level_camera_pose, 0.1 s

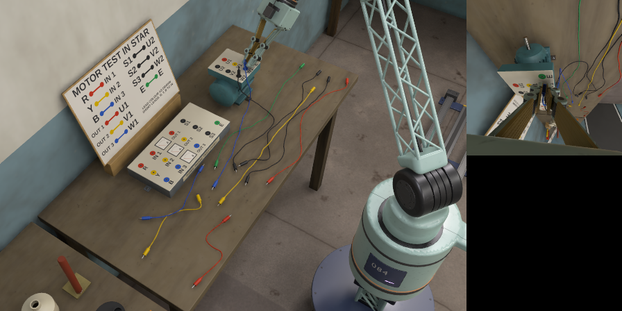R 54 1303 1479, -50 76 -41, 67 4 -74, 9. Base. Camera 2281, 0 78 62, 100 1 0
R513826620450576459567504426009 B500500500

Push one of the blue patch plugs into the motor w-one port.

R513825620450576459567504426024
